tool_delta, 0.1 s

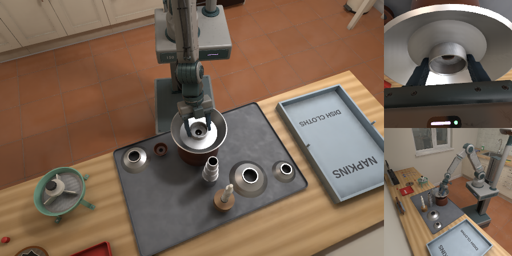R 26 779 423, 14 90 -41, 95 0 32, 65. Camera 929, 0 88 48, 100 0 0

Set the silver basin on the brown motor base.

R500500503500500500488
